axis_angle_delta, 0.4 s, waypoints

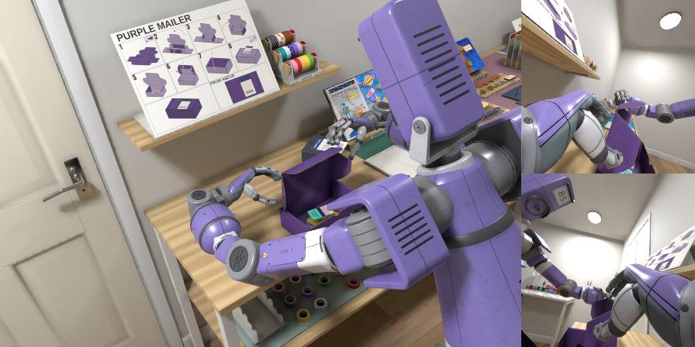R 527 -123 1000, -35 79 -50, 19 58 79, 63, tips 15 8 125, 21 86 125, 4 86 125, -12 87 121. L 544 120 962, -47 -75 -46, -57 66 -49, 63, tips 15 -7 124, 21 -86 125, 4 -86 125, -13 -86 122. Base. Camera -370 638 1736, 73 -38 -56, -53 -84 -12

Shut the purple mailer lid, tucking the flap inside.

right position: -0.5 3.8 -1.2; rotation: 0.13 -0.99 0.02 2.7; gripper: 6.3; thumb: 0.0 0.0 0.0; index: 0.0 0.0 0.0; middle: 0.0 0.0 0.0; ring: 0.0 0.0 0.0
left position: -0.8 -4.1 -0.2; rotation: -0.03 -0.97 0.23 2.4; gripper: 6.4; thumb: 0.0 0.0 0.0; index: 0.0 0.0 0.0; middle: 0.0 0.1 0.0; ring: 0.0 0.0 0.0
base: 0.0 0.0 0.0
